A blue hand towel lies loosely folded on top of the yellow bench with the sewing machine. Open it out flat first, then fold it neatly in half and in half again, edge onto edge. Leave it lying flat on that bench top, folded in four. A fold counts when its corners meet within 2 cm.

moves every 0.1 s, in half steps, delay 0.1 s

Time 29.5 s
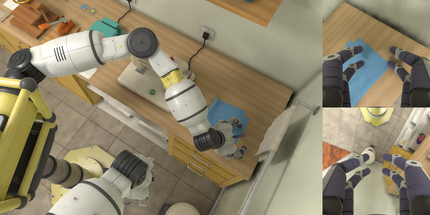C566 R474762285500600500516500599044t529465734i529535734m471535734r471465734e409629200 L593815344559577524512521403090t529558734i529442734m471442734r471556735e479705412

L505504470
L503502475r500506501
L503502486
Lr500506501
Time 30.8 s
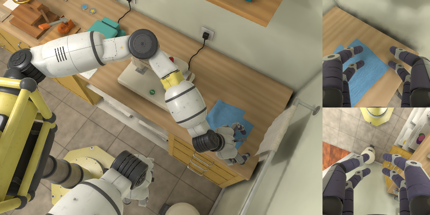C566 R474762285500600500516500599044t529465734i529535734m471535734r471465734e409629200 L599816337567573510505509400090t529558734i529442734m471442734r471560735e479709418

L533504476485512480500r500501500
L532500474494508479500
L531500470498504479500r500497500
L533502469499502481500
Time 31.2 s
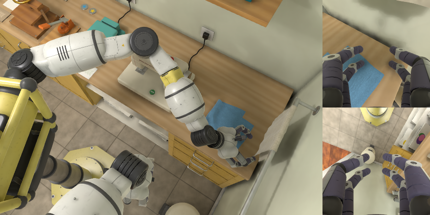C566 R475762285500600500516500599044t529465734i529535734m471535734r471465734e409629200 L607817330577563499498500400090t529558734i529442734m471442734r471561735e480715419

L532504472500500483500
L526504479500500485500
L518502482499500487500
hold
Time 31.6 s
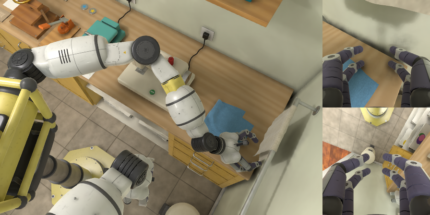C566 R475762285500600500516500599044t529465734i529535734m471535734r471465734e409629200 L612817326583556499499500400090t529558734i529442734m471442734r471559735e481720413

L504500498
Lr500499500
hold
L499496503
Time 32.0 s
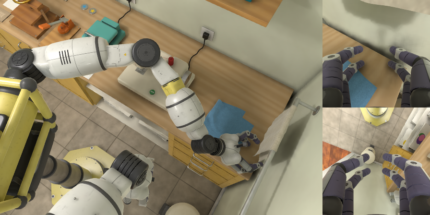C566 R475762285500600500516500599044t529465734i529535734m471535734r471465734e409629200 L613817325584555499499500400090t529558734i529442734m471442734r471558735e481720413

L495484509
L488474524502498499500
L478470548502490499500
L470478569504480500500
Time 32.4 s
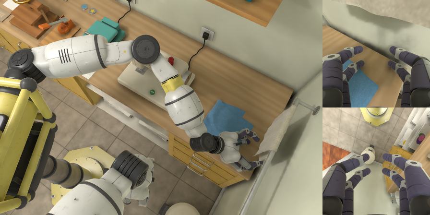C566 R475762285500600500516500599044t529465734i529535734m471535734r471465734e409629200 L610813331584554502501501400090t529558734i529442734m471442734r471558735e480717418

L465490579505472502500e497478514
L461496585508466503500
L461498585510466503500
L463502584510466503500
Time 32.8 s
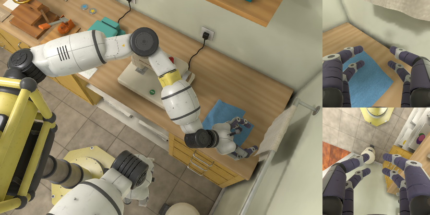C566 R474762285500600500516500599044t529465734i529535734m471535734r471465734e409629200 L602811349581554521522505403090t529558734i529442734m471442734r471558735e479713422

L468504576508468503500
L475508560507476501500
L484514541505484502500
L491522525
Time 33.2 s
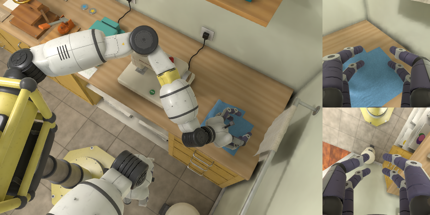C566 R474762285500600500516500599044t529465734i529535734m471535734r471465734e409629200 L597812363577554535537508407090t529558734i529442734m471442734r471558735e479714424

L497524514503496501500
L497520510
hold
hold
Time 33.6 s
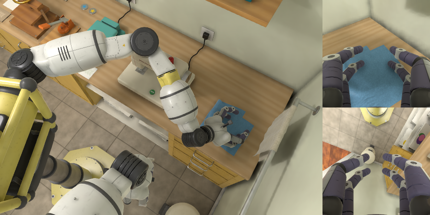C566 R475762285500600500516500599044t529465734i529535734m471535734r471465734e409629200 L596816365576554537538509408090t529558734i529442734m471442734r471558735e479716424

L500498500
hold
L500502500
L500506500
L500508500
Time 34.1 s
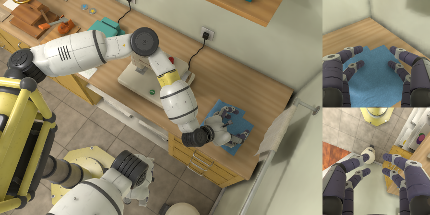C566 R475762285500600500516500599044t529465734i529535734m471535734r471465734e409629200 L596816365576554537538509408090t529558734i529442734m471442734r471558735e479716424

L500508500r500501500
hold
hold
L502504499
L507504497r500502500
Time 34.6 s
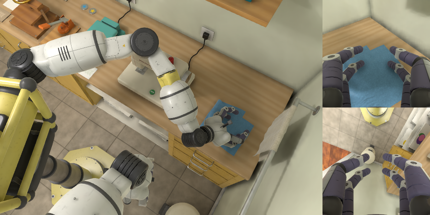C566 R474762285500600500516500599044t529465734i529535734m471535734r471465734e409629200 L596816365576554537539508408090t529558734i529442734m471442734r471557734e479717424

L515506489
L527506480r500503500
L535504475r500505501
L540504471
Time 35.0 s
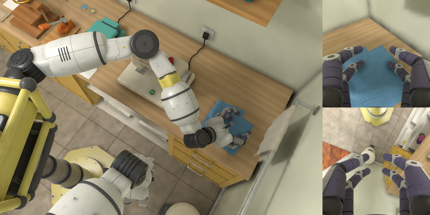C566 R474762285500600500516500599044t529465734i529535734m471535734r471465734e409629200 L600816362576554537539509408090t529558734i529442734m471442734r471555734e480718419

L541506468r500506501
L541506468r500506501
L542506470
L542506470
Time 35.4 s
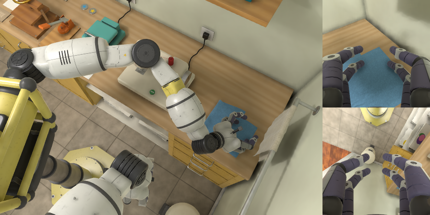C566 R474762285500600500516500599044t529465734i529535734m471535734r471465734e409629200 L609816356575554538539509408090t529558734i529442734m471442734r471556734e481722408

L540506471r500507502
L539506469
L532506474r500507502
L523508482r500507501
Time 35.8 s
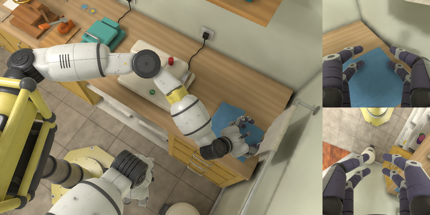C566 R474762285500600500516500599044t529465734i529535734m471535734r471465734e409629200 L617816350575554538539509408090t529558734i529442734m471442734r471557735e481726398

L513508490
hold
hold
hold
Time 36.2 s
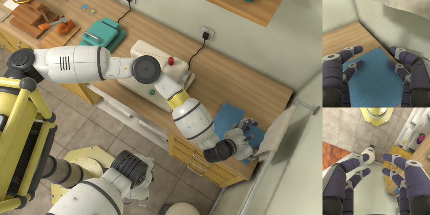C566 R474762285500600500516500599044t529465734i529535734m471535734r471465734e409629200 L620816348576554537539509408090t529558734i529442734m471442734r471558735e481727397

L496494502
L490486506501498502500
L474476515497492503500r500501500
L458474524491486506500r500496499
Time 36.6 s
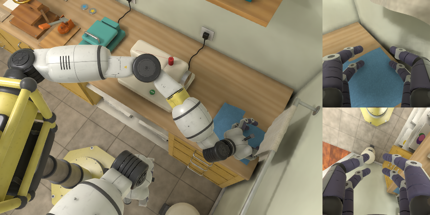C566 R475762285500600500516500599044t529465734i529535734m471535734r471465734e409629200 L618814349575554538539509408090t529558734i529442734m471442734r471563736e481724400

L450480527489478509500r500495499
L449494529486472512500
L447504528485468515500r500498500
L447504530484468513500
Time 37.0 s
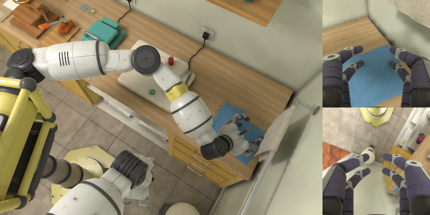C566 R475762285500600500516500599044t529465734i529535734m471535734r471465734e409629200 L607811355566562543553503415090t529558734i529442734m471442734r471559735e481721406

L452506526487472512500
L462510522491478510500
L473518513495486509500
L484524509498492505500
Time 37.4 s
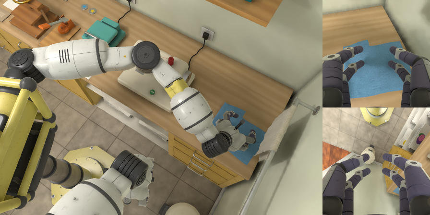C566 R475762285500600500516500599044t529465734i529535734m471535734r471465734e409629200 L597814360553571547567500426090t529558734i529442734m471442734r471558735e481721409

L491526506499496503500
L495522504
L496512502
hold
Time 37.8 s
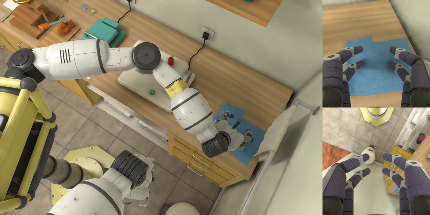C566 R475762285500600500516500599044t529465734i529535734m471535734r471465734e409629200 L595818361551572547568500427090t529558734i529442734m471442734r471558735e481723409

hold
hold
L500506500m500500501r500499500
hold
L496506502
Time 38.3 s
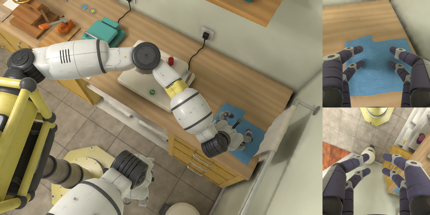C566 R474762285500600500516500599044t529465734i529535734m471535734r471465734e409629200 L595818361551572548568500427090t529558734i529442734m471442735r471558735e481723408

L493506503
L483508507
L471506509500498500500
L460506514r500498500
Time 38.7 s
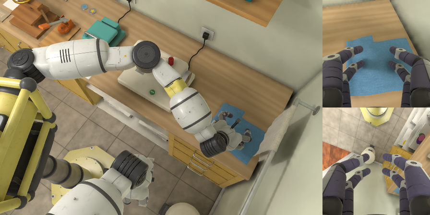C566 R474762285500600500516500599044t529465734i529535734m471535734r471465734e409629200 L592818362551571548568500427090t529558734i529442734m471445735r471558735e481722411

L452506515501496502500m500496500
L447506517r500499500
L445506518499496503500m500495500
L445506518499494503500
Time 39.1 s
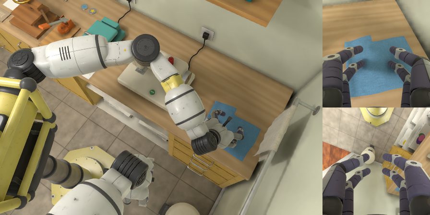C566 R475762285500600500516500599044t529465734i529535734m471535734r471465734e409629200 L580818366551571549570499428090t529558734i529442734m471444734r471557735e480720419

L443506519m500495500
L443506519501494502500m500495501r500501500
L444506521501494502500m500495501
L445506518m500495501
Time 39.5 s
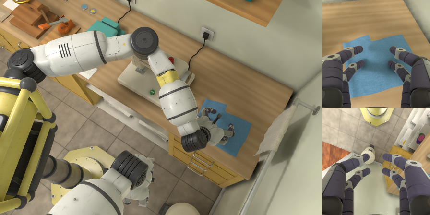C566 R474762285500600500516500599044t529465734i529535734m471535734r471465734e409629200 L570818369550571550571499430090t529558734i529442734m471443734r471558735e478719427

L445506518499494503500
L443506519m500495501
L443506519501494502500
L443506519501494502500
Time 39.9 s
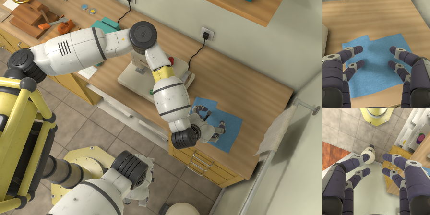C566 R474762285500600500516500599044t529465734i529535734m471535734r471465734e409629200 L557818373549571551573499431090t529558734i529442734m471442734r471558735e477718433

L445506518501494502500m500495501
L449508519501494502500
L457508516
L466508512499496503500
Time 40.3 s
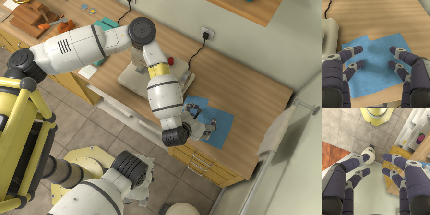C566 R474762285500600500516500599044t529465734i529535734m471535734r471465734e409629200 L548818376547571552574500433090t529558734i529442734m471442734r471558735e475718438

L477506507499496503500
L485506506
hold
Lr500499500
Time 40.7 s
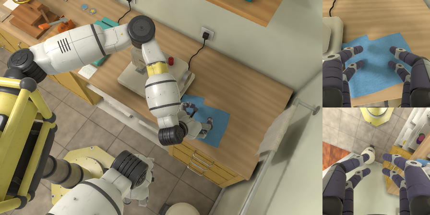C566 R474762285500600500516500599044t529465734i529535734m471535734r471465734e409629200 L545818377546572552575500434090t529558734i529442734m471441735r471559735e475718440

hold
Lr500498500
L498508501m500497501
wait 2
L494508500500504500500
L488508498500508500500r500497499
L483508496500510500500m500497500
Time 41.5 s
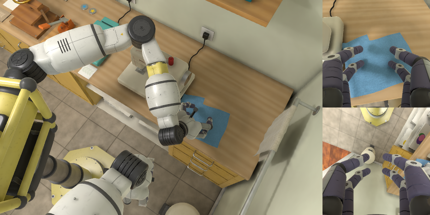C566 R475762285500600500516500599044t529465734i529535734m471535734r471465734e409629200 L544818377547572552574500433090t529558734i529442734m471442735r471558735e475718440

L481508495500512500500m500497500r500498500
L481508495498512501500r500500501
L481508497498510501500r500501501
L486508497498508501500m500498500
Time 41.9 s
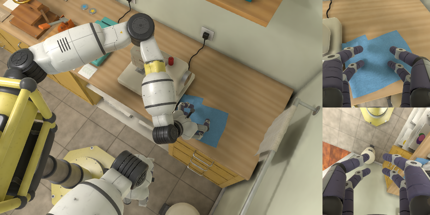C566 R474762285500600500516500599044t529465734i529535734m471535734r471465734e409629200 L541818375551571548568500427090t529558734i529442734m471442735r471557734e473717444

L490508497501506502500
hold
hold
Lr500501500
